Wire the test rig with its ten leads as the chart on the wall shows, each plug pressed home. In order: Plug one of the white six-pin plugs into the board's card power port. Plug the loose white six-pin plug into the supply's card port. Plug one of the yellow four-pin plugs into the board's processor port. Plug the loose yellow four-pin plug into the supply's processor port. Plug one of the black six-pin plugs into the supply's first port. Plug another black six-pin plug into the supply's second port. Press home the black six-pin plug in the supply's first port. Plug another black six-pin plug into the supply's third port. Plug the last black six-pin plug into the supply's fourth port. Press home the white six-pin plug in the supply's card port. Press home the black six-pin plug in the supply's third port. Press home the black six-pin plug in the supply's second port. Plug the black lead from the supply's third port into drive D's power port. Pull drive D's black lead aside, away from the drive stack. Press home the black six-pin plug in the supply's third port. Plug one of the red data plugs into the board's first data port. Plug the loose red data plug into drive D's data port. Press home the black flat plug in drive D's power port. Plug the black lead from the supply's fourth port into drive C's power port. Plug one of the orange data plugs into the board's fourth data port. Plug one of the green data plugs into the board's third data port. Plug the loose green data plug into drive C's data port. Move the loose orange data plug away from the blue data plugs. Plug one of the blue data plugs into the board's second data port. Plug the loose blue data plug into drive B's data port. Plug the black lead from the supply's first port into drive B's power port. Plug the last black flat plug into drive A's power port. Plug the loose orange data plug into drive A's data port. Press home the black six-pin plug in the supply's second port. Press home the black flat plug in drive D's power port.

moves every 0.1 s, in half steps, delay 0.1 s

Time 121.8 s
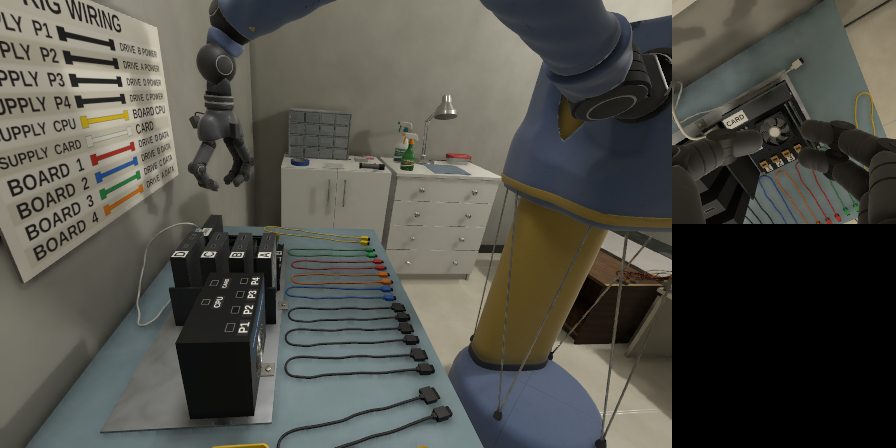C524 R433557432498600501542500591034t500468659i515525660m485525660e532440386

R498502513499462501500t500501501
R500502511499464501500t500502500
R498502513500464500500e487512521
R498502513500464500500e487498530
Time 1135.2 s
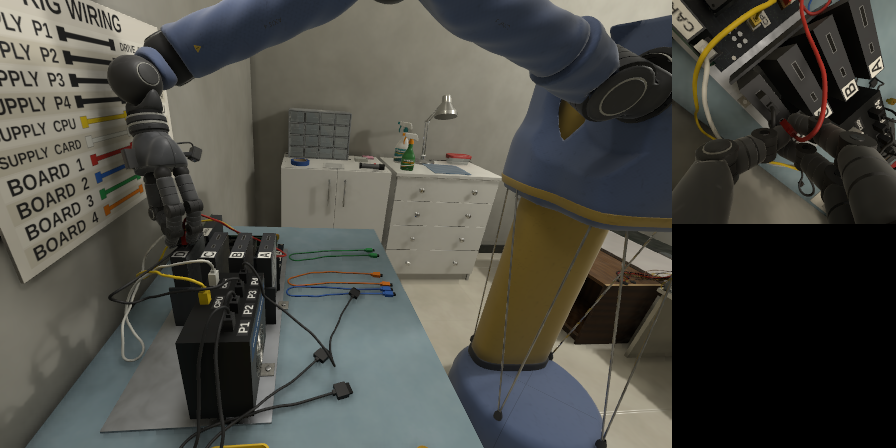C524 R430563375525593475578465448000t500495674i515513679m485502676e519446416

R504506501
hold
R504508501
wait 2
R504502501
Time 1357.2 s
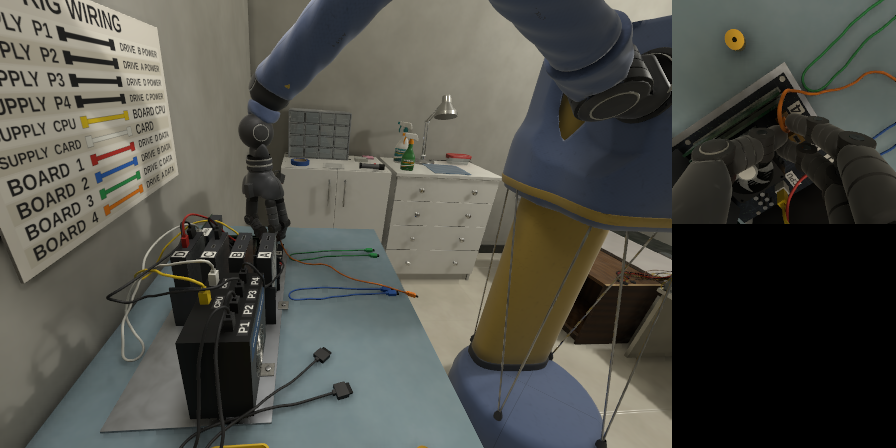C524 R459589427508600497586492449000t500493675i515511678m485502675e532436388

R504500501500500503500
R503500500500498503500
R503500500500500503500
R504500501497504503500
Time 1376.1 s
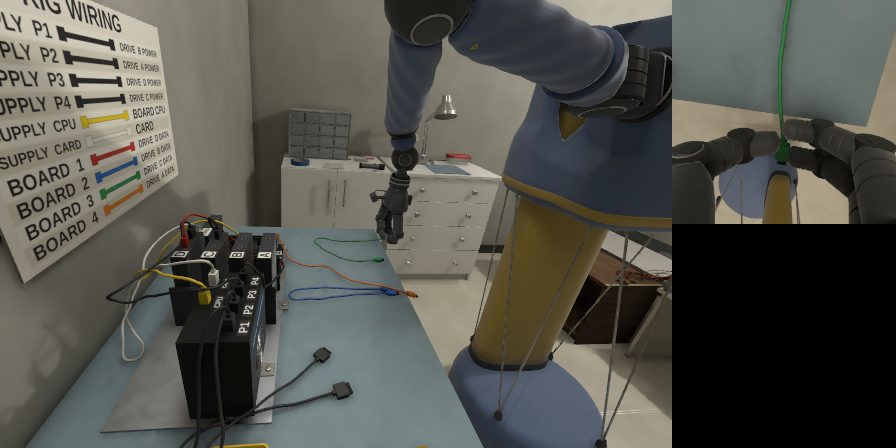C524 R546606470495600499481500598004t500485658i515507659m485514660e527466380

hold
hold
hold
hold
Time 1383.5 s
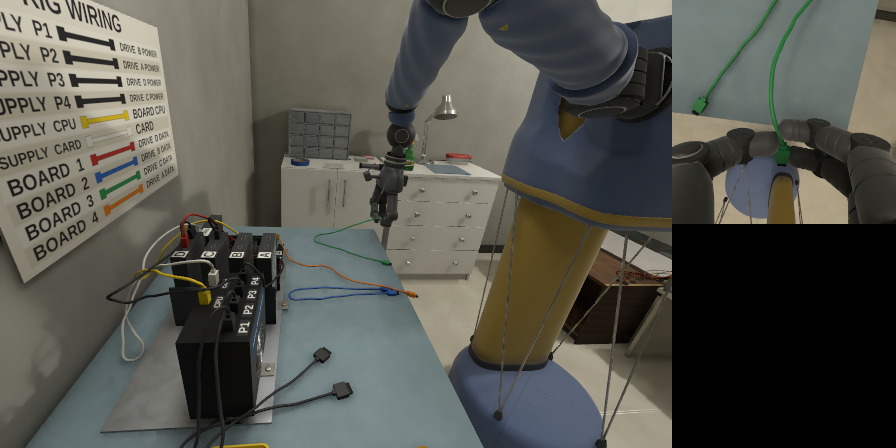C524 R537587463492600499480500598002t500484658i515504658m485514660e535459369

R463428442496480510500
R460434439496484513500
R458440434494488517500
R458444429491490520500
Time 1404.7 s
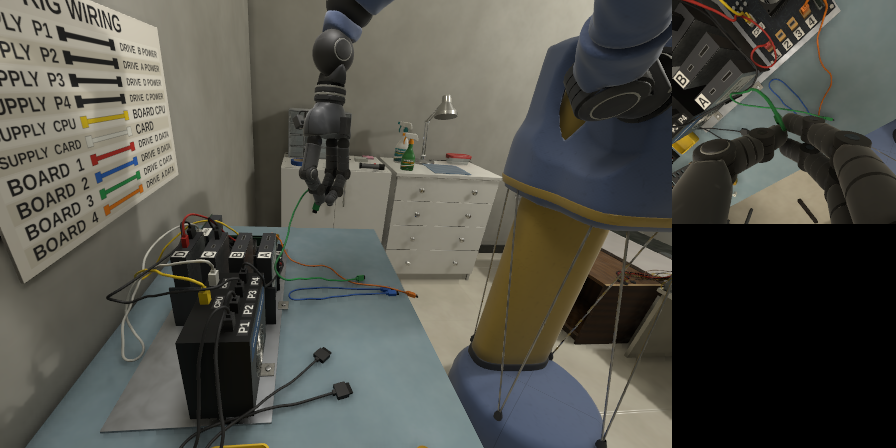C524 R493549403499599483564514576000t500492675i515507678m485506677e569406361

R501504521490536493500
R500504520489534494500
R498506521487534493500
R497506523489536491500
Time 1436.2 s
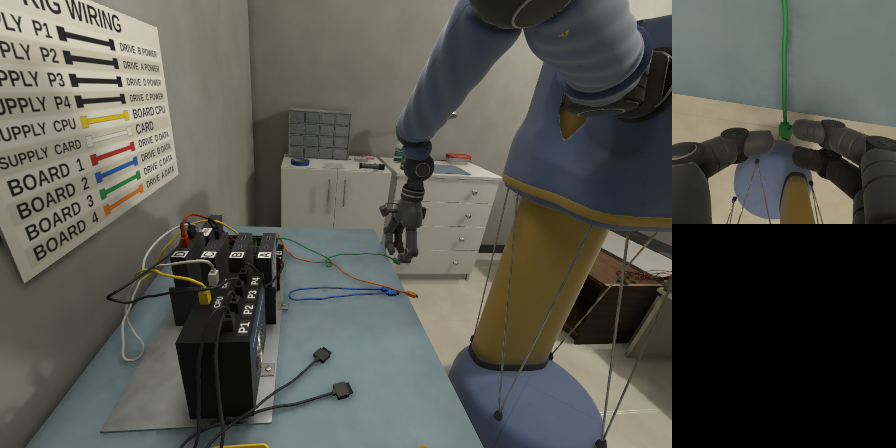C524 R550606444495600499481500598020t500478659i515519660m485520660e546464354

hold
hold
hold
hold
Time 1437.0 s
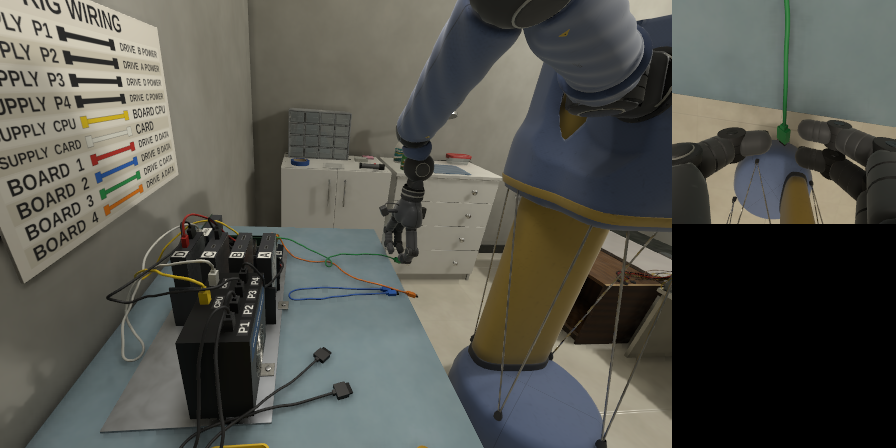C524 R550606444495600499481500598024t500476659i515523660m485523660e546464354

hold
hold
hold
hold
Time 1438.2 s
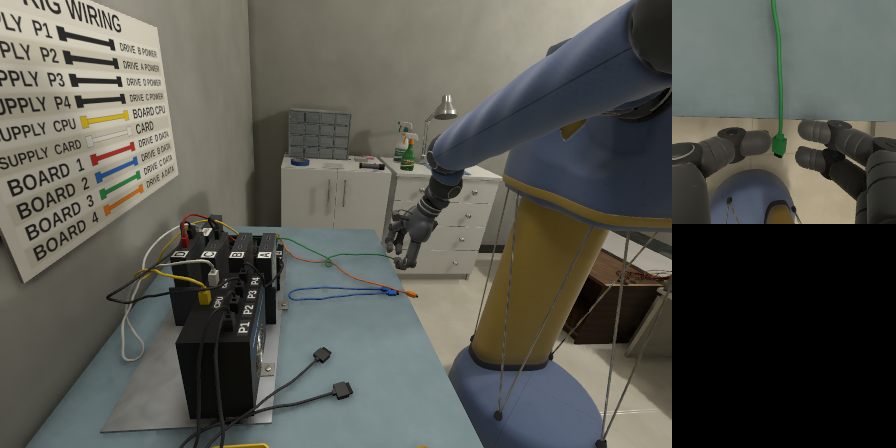C524 R548607445470592525493472596024t500476659i515523660m485523660e575475327

R499506499521506519500
R499508499522506517500
R500512500522506517500
R500512500521506516500
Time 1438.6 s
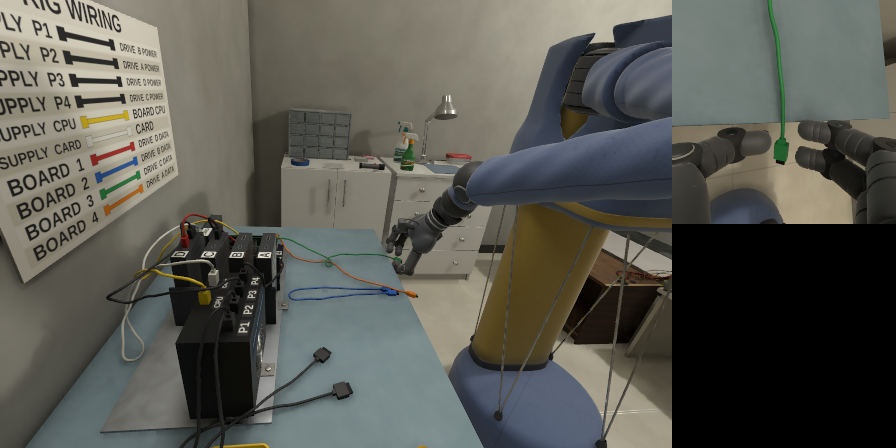C524 R547609445460583540501457590024t500476659i515523660m485523660e607496311

R500506500513504510500
hold
hold
hold
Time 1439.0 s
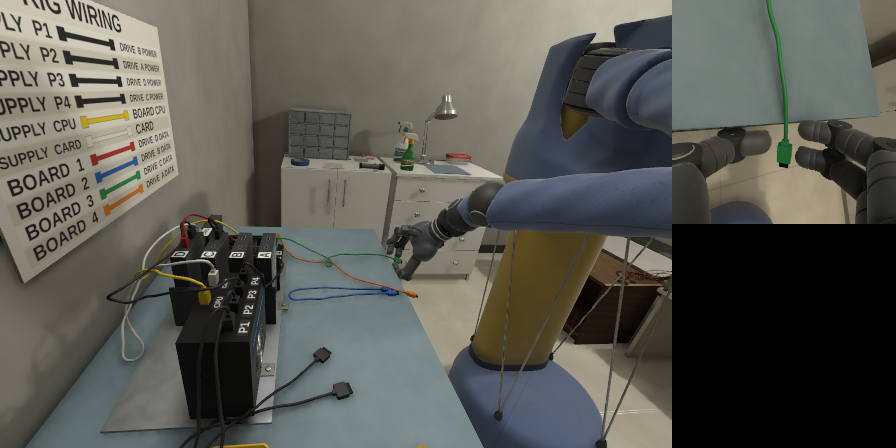C524 R546610445457577547506451587024t500476659i515523660m485523660e625508308

Rt500507500m500495500
hold
Rm500495500
Rt500503500m500495500
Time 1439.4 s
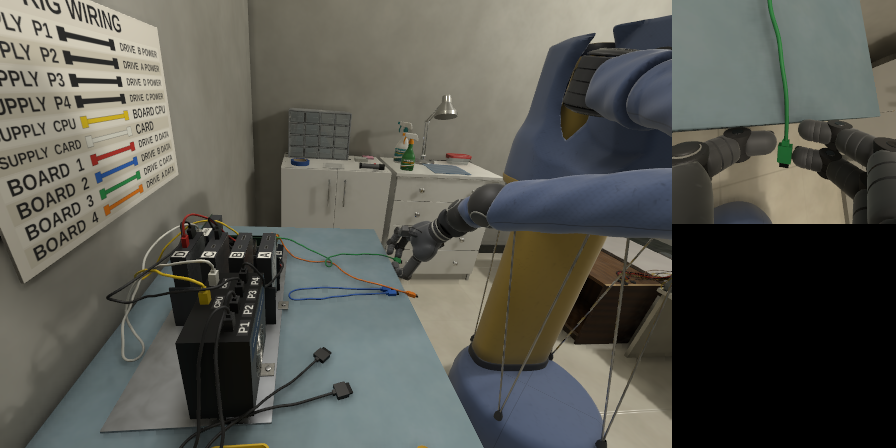C524 R546610445456577547506451587016t500482659i515523660m485519660e626508308

Rt500502500m500495500
Rt500498499m500499499
Rt500500498i500497499m500499499
Rt500501498
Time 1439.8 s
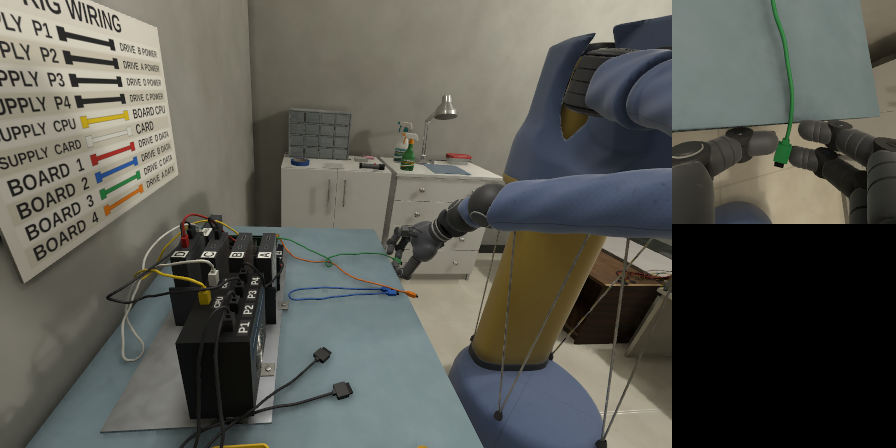C524 R546610445456577547506451587014t500482659i515523660m485516660e626508308

Rt500502499i500497499m500498499
hold
hold
R504498501
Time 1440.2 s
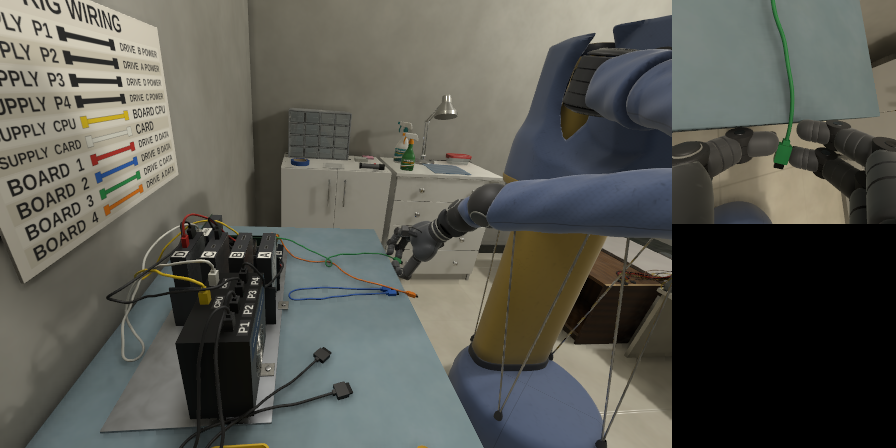C524 R546610445456577547506451587012t500483657i515521660m485515660e626508308

R507498502
R508496503t500501500i500498500m500498499
R507494504t500502499i500498499
Rt500503499i500498499m500497499
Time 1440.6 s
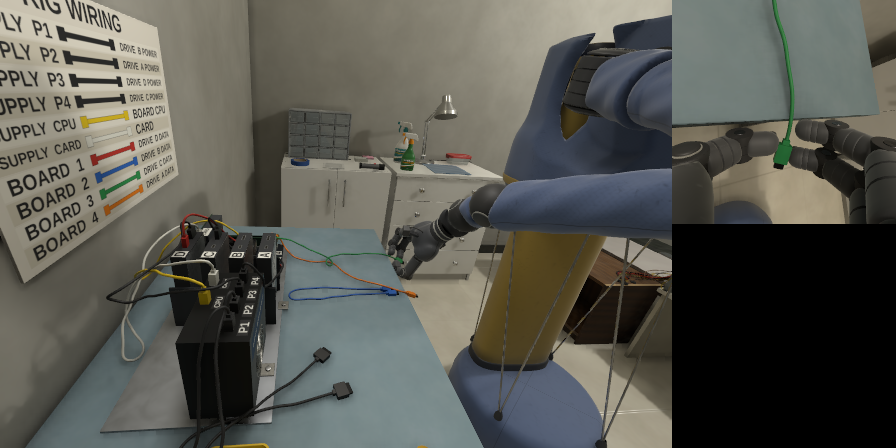C524 R547610445456577547506451587011t500484658i515520659m485515660e627508308

Ri500498499
R501496501t500503499i500498500m500496499
Rt500504498i500498499m500495498
Ri500497499
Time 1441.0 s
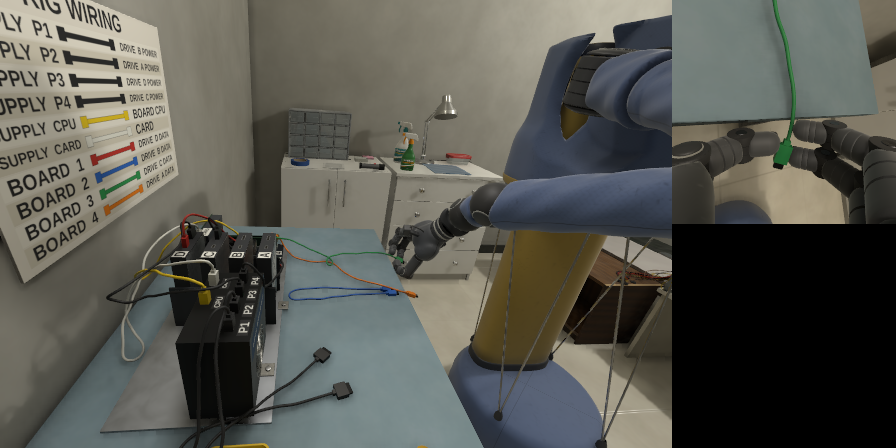C524 R548610445456577547506451587009t500485657i515518659m485514660e627508308

Rt500505498m500495498
Rm500494498
Rt500506497i500497499m500493497
Ri500496499
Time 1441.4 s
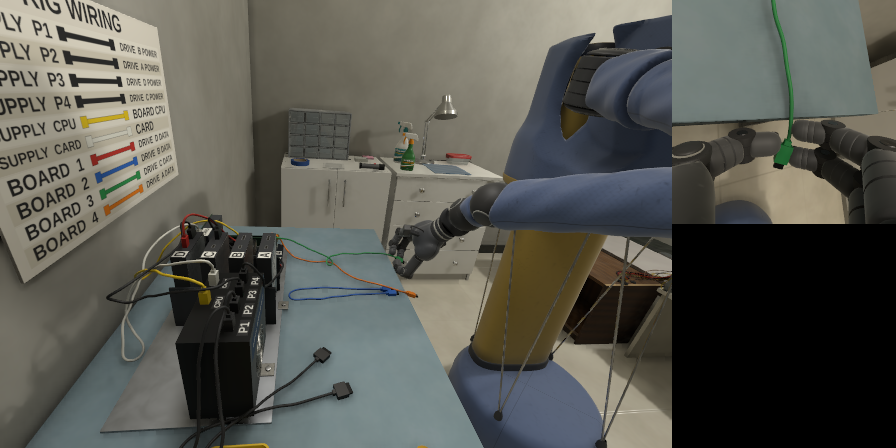C524 R548609445456577547506451587007t500486657i515516658m485514660e627508308

R507500502t500506497m500492497
R511502503t500507497i500496499m500492496
R511502503
R511502503m500491496
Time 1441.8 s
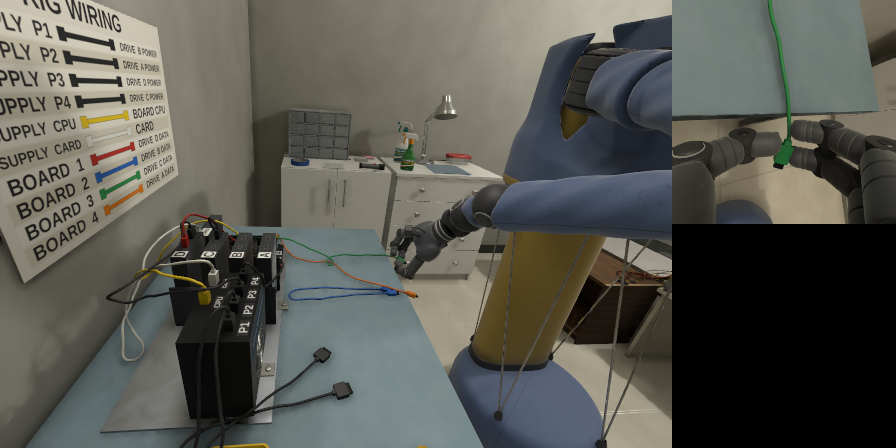C524 R549610445456577547506451587005t500487657i515515658m485514660e628508308

Rt500507497i500496498
hold
hold
Rt500505497i500497499m500492496
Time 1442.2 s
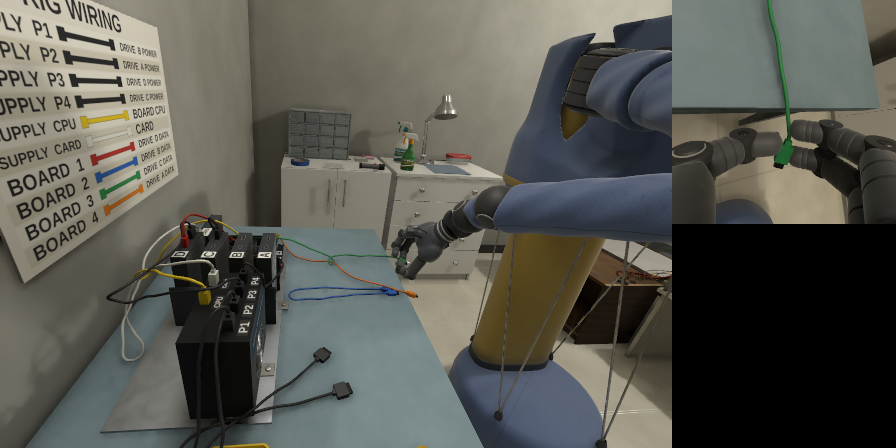C524 R550611445456577547506451587005t500487657i515515658m485514660e629510308

Rt500499499i500502500m500499498
Rt500491502i500507501m500506499
Rt500489502i500508501m500509499
Rt500489502i500507501m500509500
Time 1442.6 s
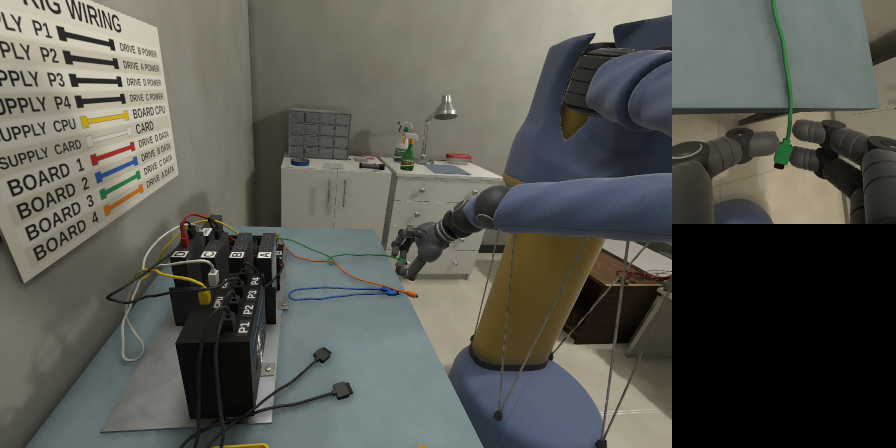C524 R550611445456577547506451587014t500481658i515519659m485517659e629509308

Rt500495500i500503501m500505501
hold
Rt500501499
Rt500501500m500499500
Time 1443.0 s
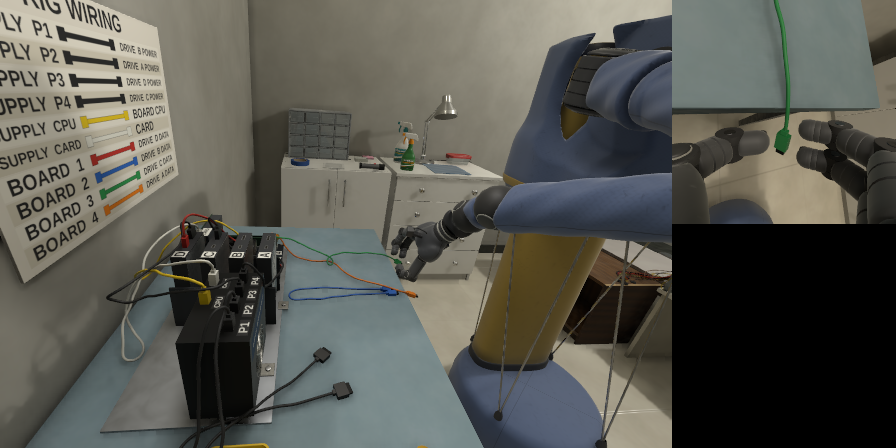C524 R550611445456577547506451587027t500474659i515523660m485524660e629509308

hold
hold
hold
hold
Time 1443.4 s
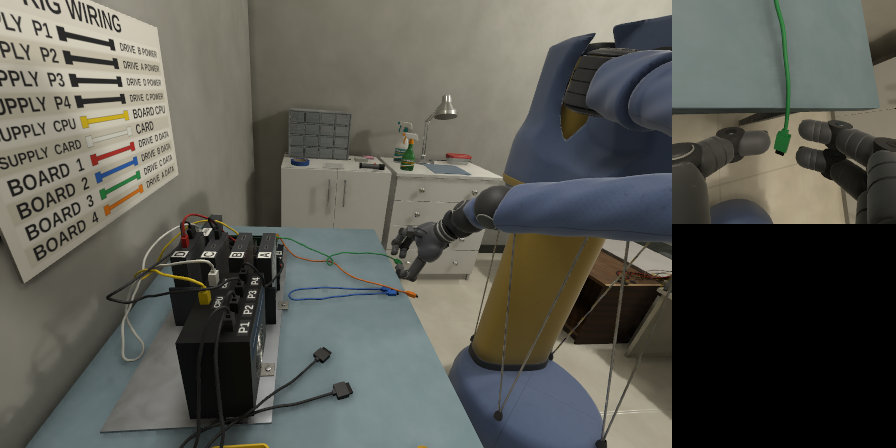C524 R550611445456577547506451587026t500475659i515523660m485523660e629509308

hold
hold
R497498503494502503500
R490498504487506504500
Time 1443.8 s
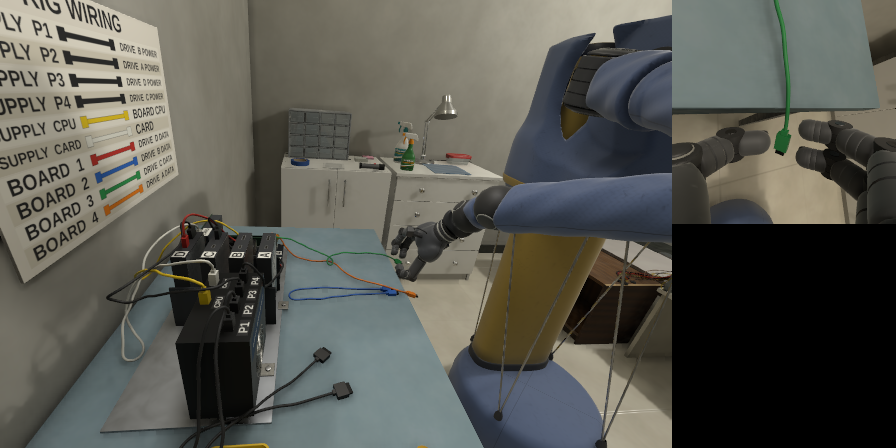C524 R550611445456577547506451587026t500475659i515523660m485523660e629509308

R487500504484508504500
R487500504484506504500e445484509
R494498503490502504500e466488505
hold
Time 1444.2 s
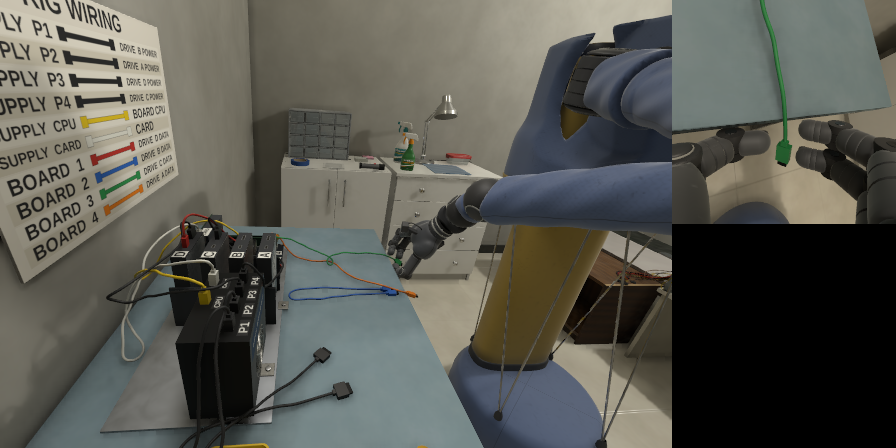C524 R547611445456580541512461591026t500475659i515523660m485523660e620507309

hold
hold
Rt500504500i500495500m500496500
Rt500505500m500495500
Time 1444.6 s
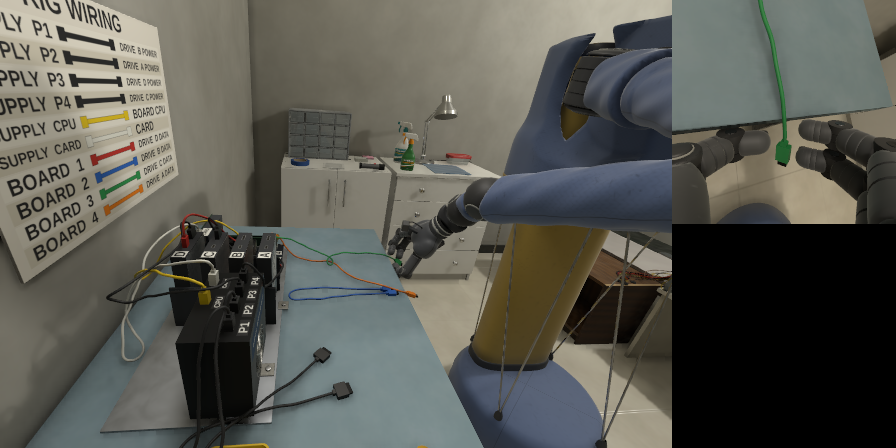C524 R547611445455580540512461591025t500475659i515523660m485523660e618506309

R500498503i500495500m500495500
Rt500503500i500495500m500495500
Rt500503500i500495500m500495500
Rt500503500i500495500m500495500
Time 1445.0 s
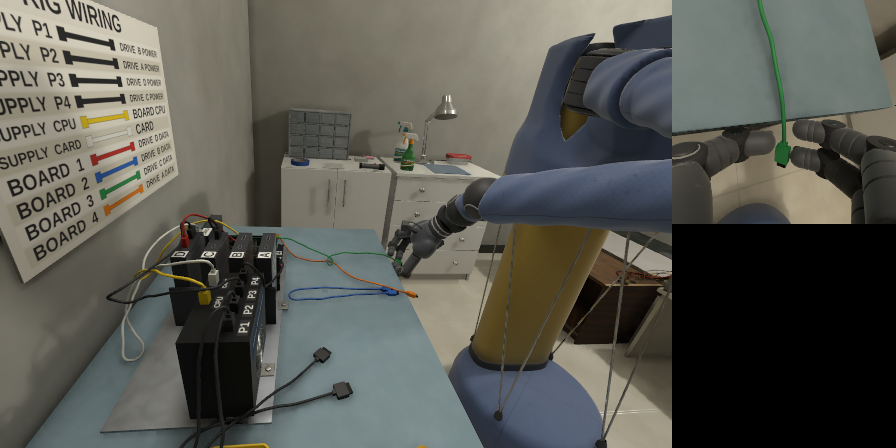C524 R547611445455580540512461591014t500480659i515517660m485517660e618506309

Rt500499500i500494500m500499500
Ri500494499
Ri500494499
Rt500501499i500497499m500499499
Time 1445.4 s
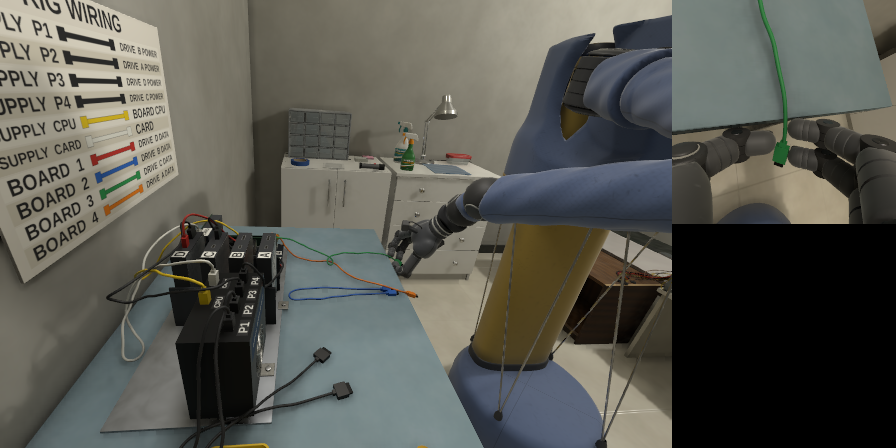C524 R547611445455580540512461591011t500480659i515512661m485515661e618507309

Rt500505498i500497498m500496498
Rt500508496i500495496m500494497
Rt500510495i500492495m500492496
Rt500508496i500493496
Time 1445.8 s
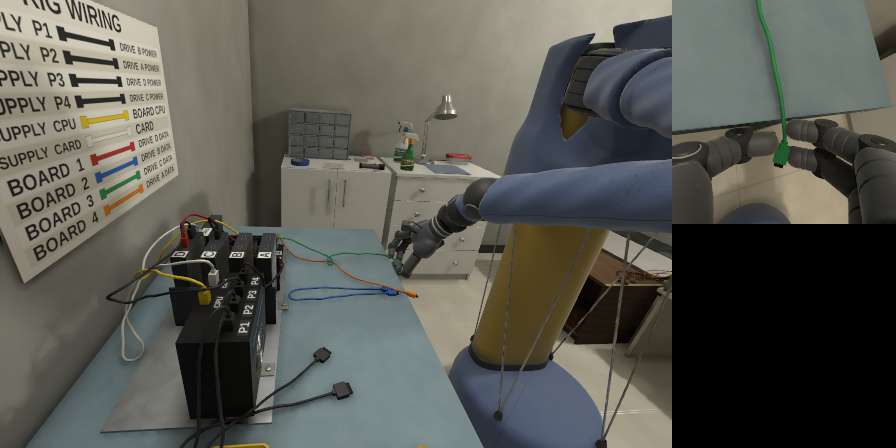C524 R547611445455580540512461591006t500484657i515510659m485514660e618507309

hold
hold
R501492504489502491500i500494498m500492497e435470511
R503484506480504483500e371434531
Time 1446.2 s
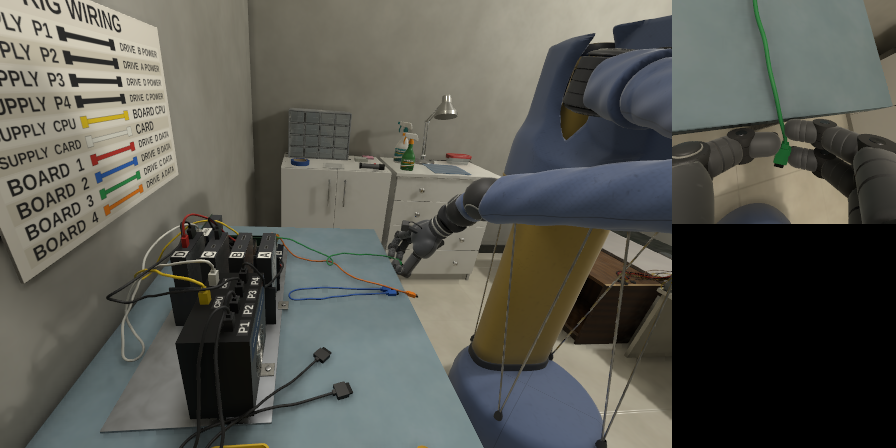C524 R547611445456581539512462592004t500485656i515509659m485514660e618507309

R501480510475504480500e341422546
R503478509475504480500t500507498m500491496e344424563
R501476507475504480500t500507497i500495497e349426575
R499474504473504478500i500494497e352420586
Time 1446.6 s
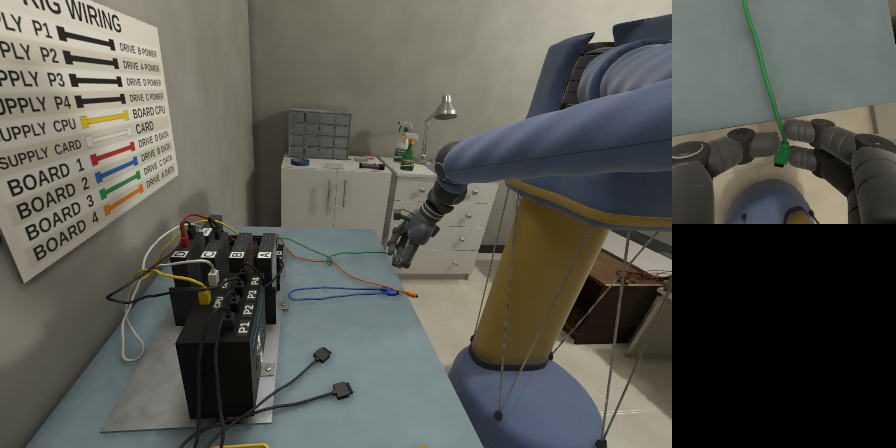C524 R548608446469591527511476596003t500485657i515508659m485514661e590493318

R493468504473506478500t500507497m500490495e355412594
R489468506471506478500
R482462504472504480500
R470452501478502483500
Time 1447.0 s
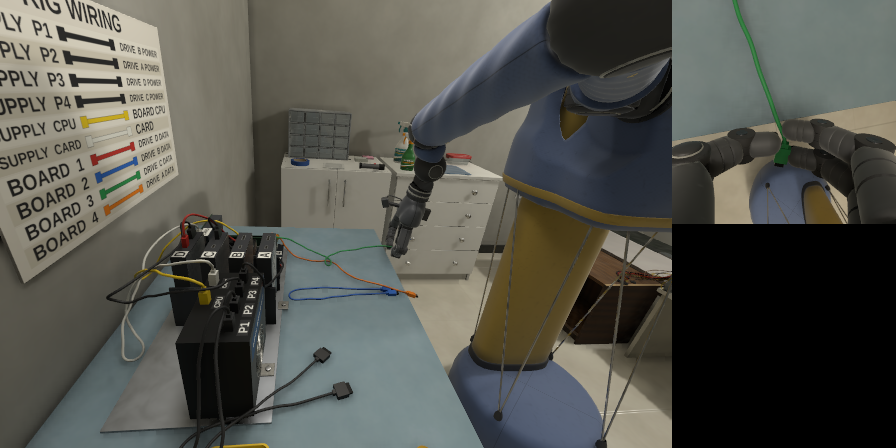C524 R546602446484598510513492599003t500485657i515507659m485514661e562475336

R473456498486502489500
R487476498492500494500
R499494501496500499500t500506498i500496498m500491496
Rt500505498m500492496
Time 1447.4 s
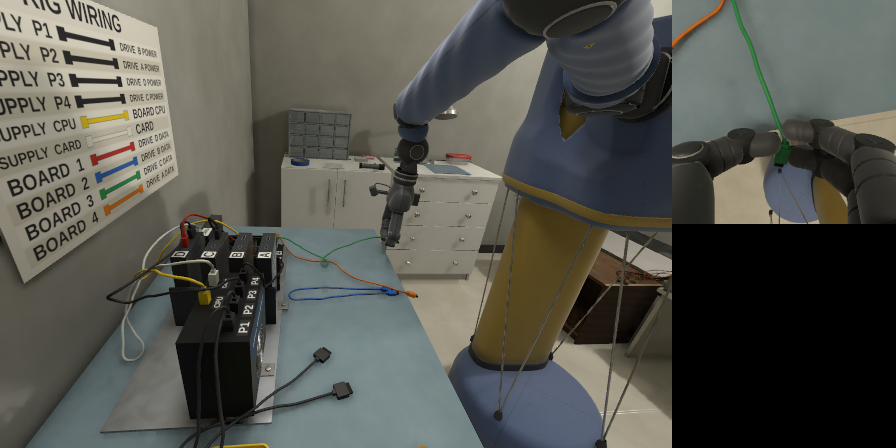C524 R541595445492600501513500599003t500485657i515507659m485514661e553466346

R501498501t500503499i500499499m500494497
Ri500498499
R499488499500496500500
R485460490500484503500
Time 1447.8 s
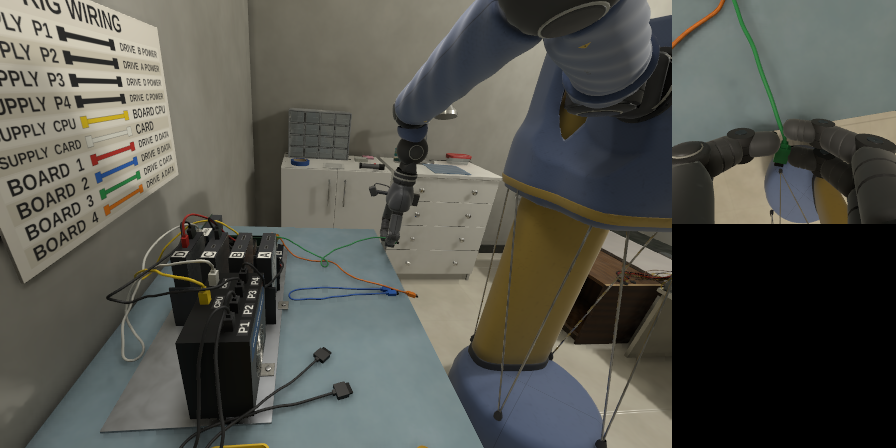C524 R541595445491600501513500599004t500485658i515508660m485514661e552466347

R472430480501470507500
R468416473501464510500
R465416467500464511500t500505498m500493497
R457422458498468516500i500496498
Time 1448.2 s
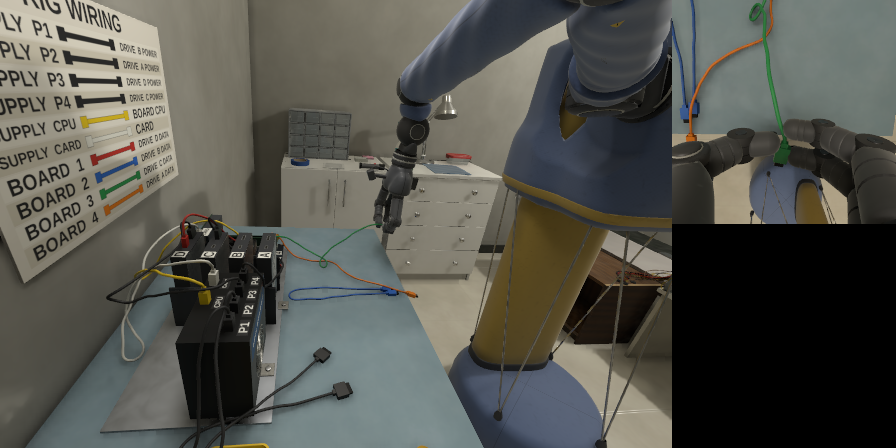C524 R535581440486599499492499600004t500485658i515508660m485514661e558460342

R450428451497474520500t500506497i500495497m500492496
R447436443497478525500t500507497i500494497m500491496
R447442437497482528500t500508496m500490495
R446448433495486530500i500494497
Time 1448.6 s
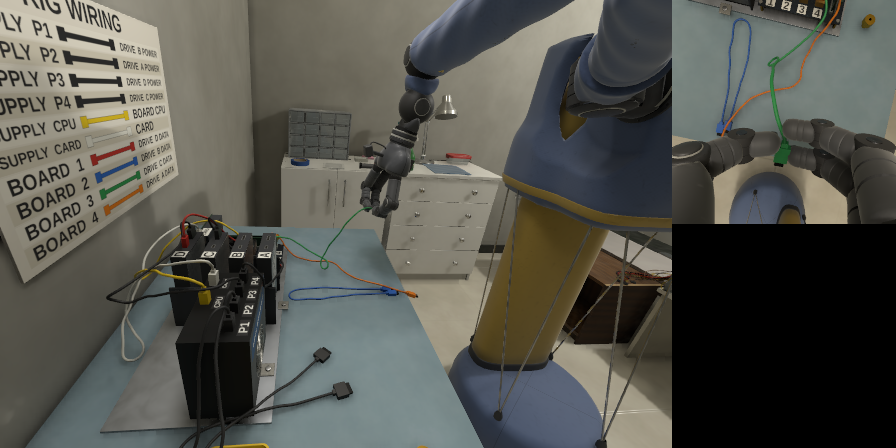C524 R523566428472596495473498596003t500485657i515507659m485514661e569451335

R446452430493486530500t500508496
R446454433491488531500e547462482
R446458436491490534500e544446493
R446462439490494535500e543476484
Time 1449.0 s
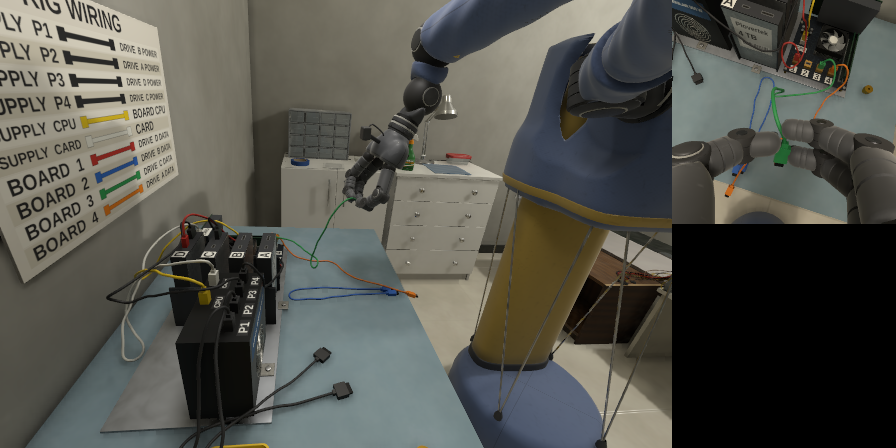C524 R511556413453587487465495593002t500485657i515507659m485514661e581445329

R446468439491498537500e547522468
R444476443491500539500
R447482446490504538500
R452488454491506537500e573602440
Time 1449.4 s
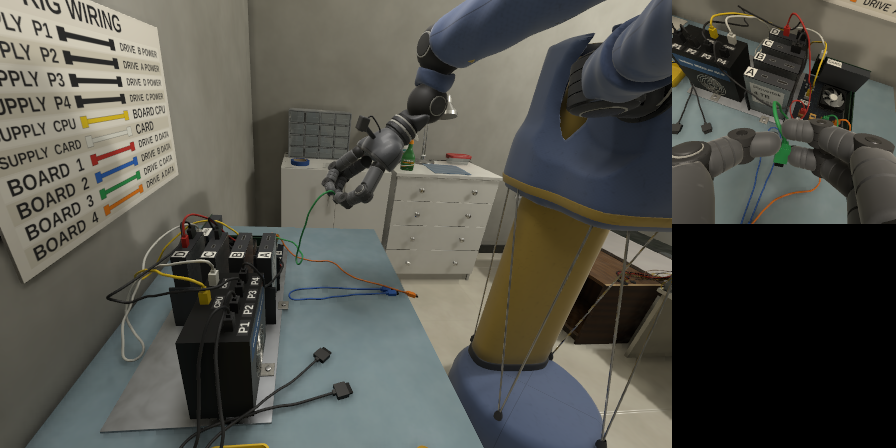C524 R498550399432571481465492593002t500485657i515507659m485514661e591444324

R458492460492508535500e590600440
R465494467493508532500e591592447
R473494476495506527500e588598453
R475496480497506523500e597624459
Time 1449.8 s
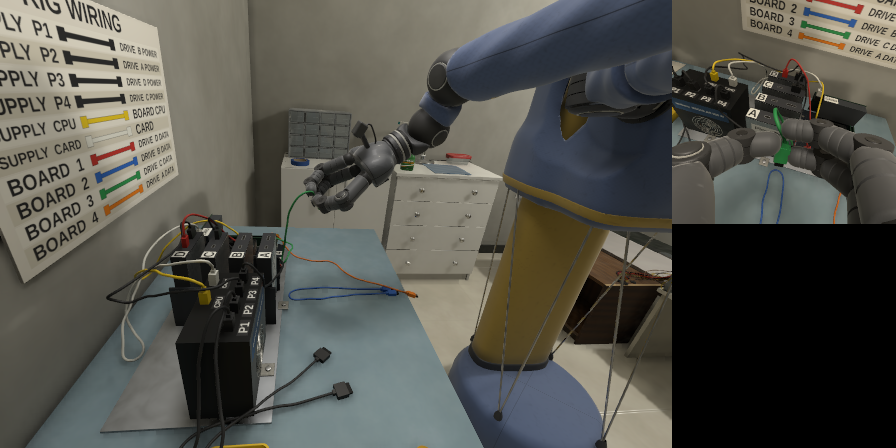C524 R488549391417553481471490595002t500486657i515506659m485514661e606459313

R475496480497508523500e605652459
R476498478497508523500
R476496478497506523500
R475496480498506524500
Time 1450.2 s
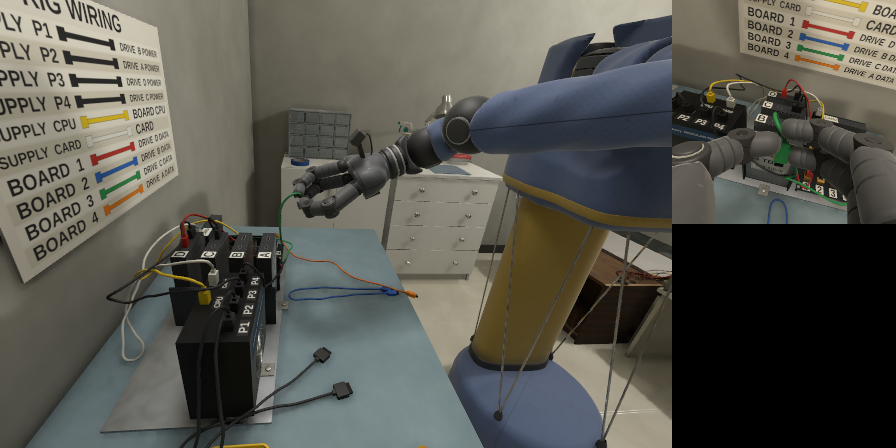C524 R482548386410540483476488596002t500486657i515506659m485514661e624484306

R469500477498508527500
R459506470498510533500
R456516473497508531500
R461532483498506524500
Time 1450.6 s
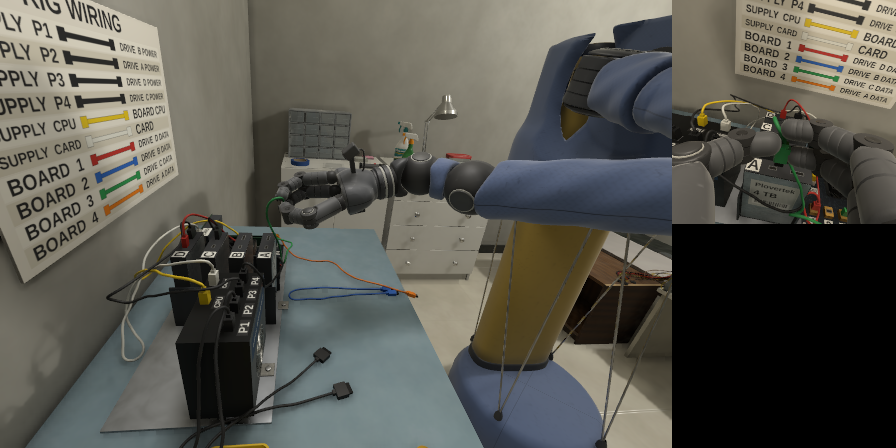C524 R474549380403523487484485598002t500486657i515506659m485514661e636510307

R467544498500504514500
R474548508e493590530
R483538511e493570524
R494518506t500506498i500497498m500492496
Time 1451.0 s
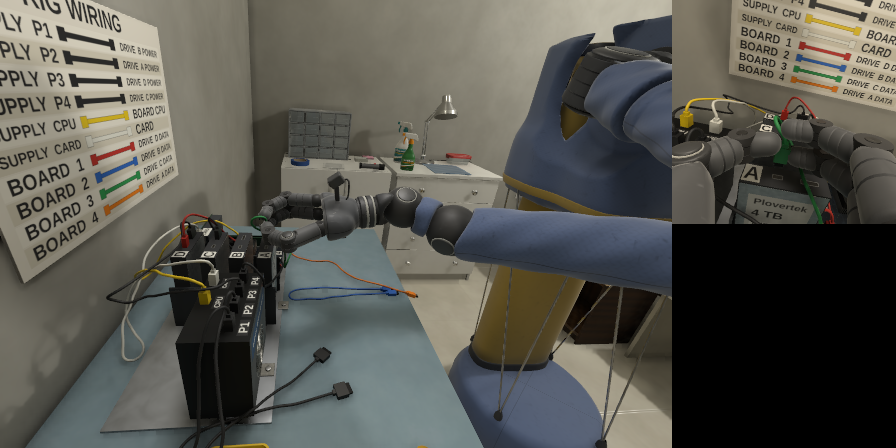C524 R467558379402515489487484598002t500486657i515506659m485514661e636530312

R500500503499500501500t500503499i500499499m500494497
hold
hold
R504504501503502500500
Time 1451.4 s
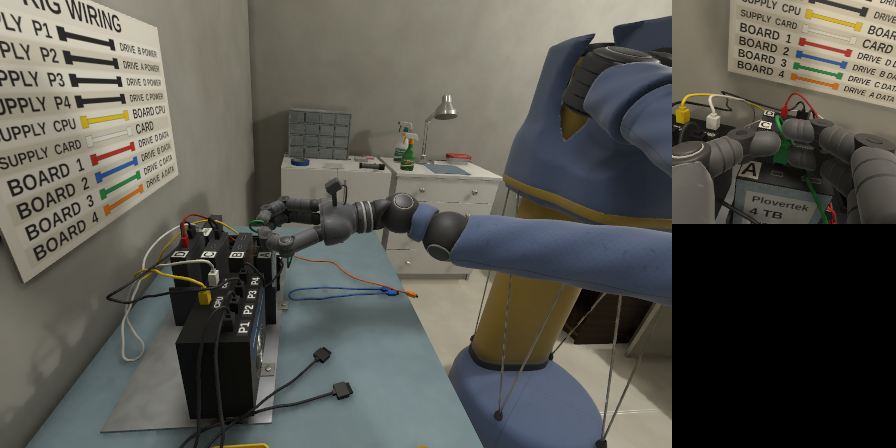C524 R466560379402514489487485598003t500485658i515507660m485514661e636534314

R507508502506506500500
R507504502
R504500504501502501500
hold
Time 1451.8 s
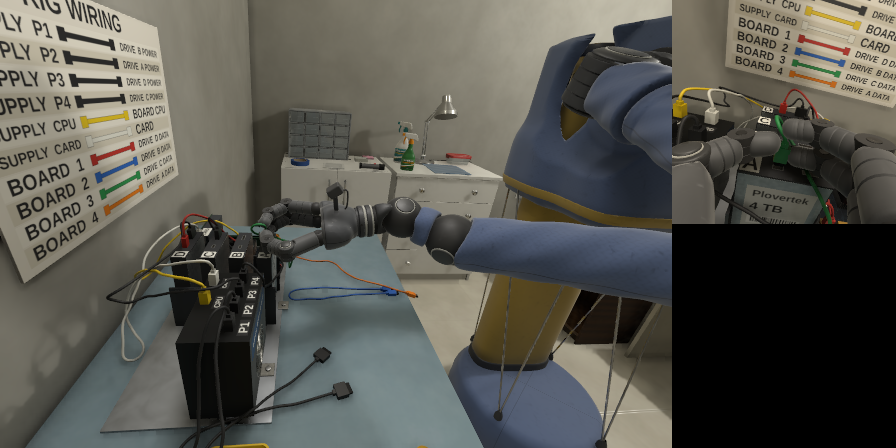C524 R467561379401515492490482598003t500485658i515507660m485514661e638534313

hold
R501496501
hold
R503496500501498499500t500504499m500493497
R503498500
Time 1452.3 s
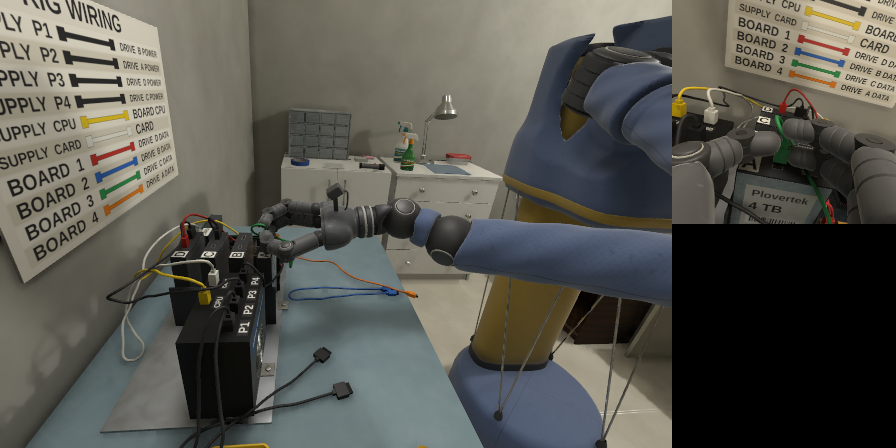C524 R467561379401514492490482598003t500485658i515507660m485514661e638535313

R501500501
R501502501i500497498
R503504503
R501504504
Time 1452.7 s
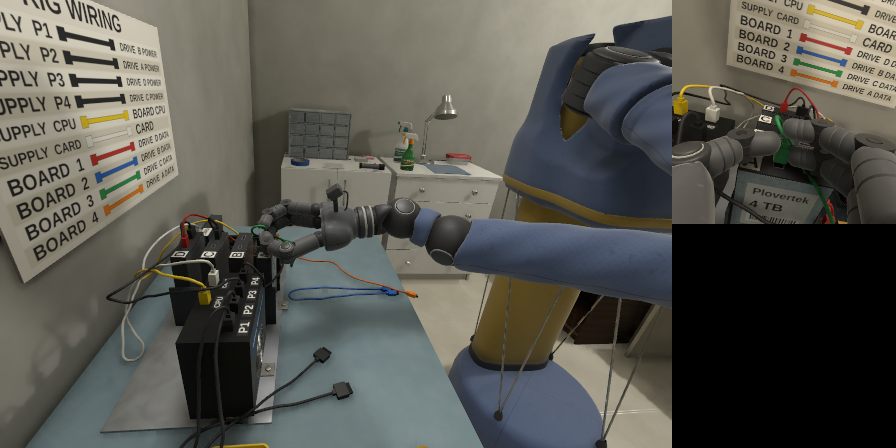C524 R467562379401515492489481598003t500485658i515508660m485514661e638535313

R500504503t500505498i500496498m500492496
R501504501t500506497i500495497
Rt500507497i500494497m500491495
Rt500508496m500490494
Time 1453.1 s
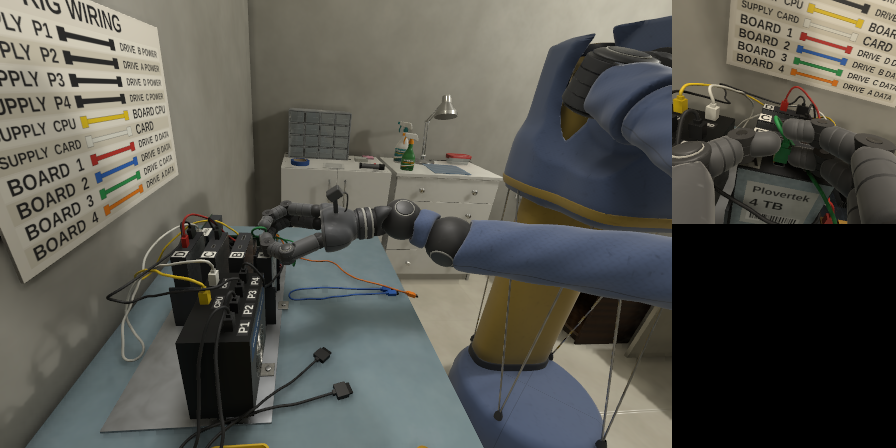C524 R467562379401515492489481598003t500485658i515507660m485514661e638536314

Rt500509496i500493496m500489494
hold
hold
R501504501m500488494
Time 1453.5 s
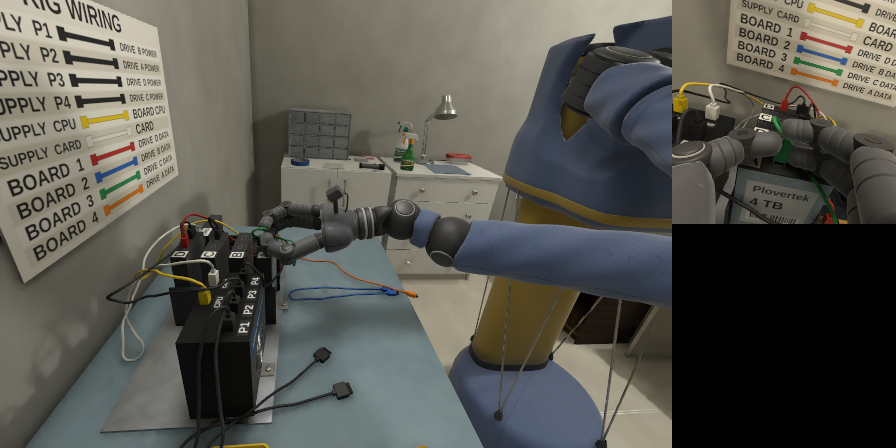C524 R467562379401515492489481598001t500486657i515506659m485514661e638536314

hold
hold
R501506501
hold
R501506501
